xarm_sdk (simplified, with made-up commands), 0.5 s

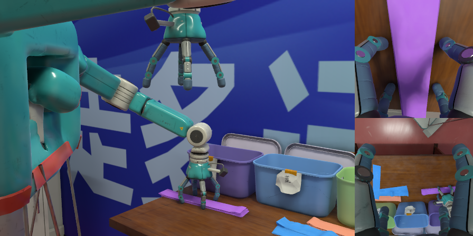R 347 68 409, 0 0 -100, 0 100 0, 126, tips 0 -73 123, 72 0 123, 0 72 123, -72 0 123. L 427 462 12, 0 0 -100, 11 -99 0, 94, tips 0 54 123, 54 0 123, 0 -54 123, -54 0 123. Camera 292 -614 443, 6 99 -15, 100 -6 0
right.set_servo_cartesian([347.1, 67.6, 409.2, 180.0, -0.1, -179.9])
right.set_gripper_position(850)
right.move_thumb(0.0, -72.5, 123.2)
right.move_index(72.4, 0.0, 123.3)
right.move_middle(0.0, 72.4, 123.3)
right.move_ring(-72.4, 0.0, 123.3)
left.set_servo_cartesian([426.8, 462.4, 11.8, -179.8, 0.0, 6.5])
left.set_gripper_position(636)
left.move_thumb(0.0, 53.9, 123.3)
left.move_index(53.9, 0.0, 122.8)
left.move_middle(0.0, -53.9, 122.9)
left.move_ring(-54.0, 0.0, 122.9)

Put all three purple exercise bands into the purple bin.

right.set_servo_cartesian([347.1, 67.7, 409.2, 180.0, -0.1, -179.9])
left.set_servo_cartesian([427.2, 462.5, 10.5, -179.7, 0.0, 6.5])
left.set_gripper_position(536)
left.move_thumb(0.0, 47.9, 123.3)
left.move_index(44.4, 0.0, 122.7)
left.move_middle(0.0, -45.6, 122.9)
left.move_ring(-44.7, 0.0, 122.8)
